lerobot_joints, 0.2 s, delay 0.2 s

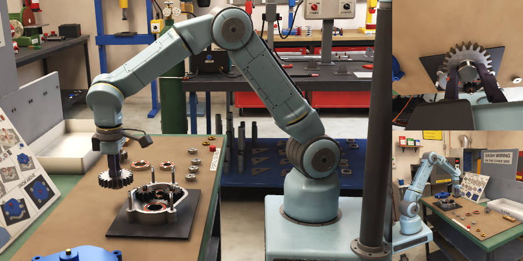R joints -21 29 -4 94 -15 67 -7, 557 161 121, 0 1 -100, 7 -100 -1, 34. Torso joints 468. Base. Camera 203 1221 563, 13 -95 -30, -99 -13 -3
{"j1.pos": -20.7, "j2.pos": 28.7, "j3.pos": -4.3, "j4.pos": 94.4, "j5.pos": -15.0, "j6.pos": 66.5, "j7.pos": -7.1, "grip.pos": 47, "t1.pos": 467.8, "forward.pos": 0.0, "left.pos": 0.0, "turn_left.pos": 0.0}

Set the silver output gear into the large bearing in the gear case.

{"j1.pos": -28.4, "j2.pos": 18.6, "j3.pos": -3.7, "j4.pos": 105.4, "j5.pos": -16.2, "j6.pos": 65.4, "j7.pos": 2.8, "grip.pos": 1, "t1.pos": 468.2, "forward.pos": 0.0, "left.pos": -0.2, "turn_left.pos": 0.0}
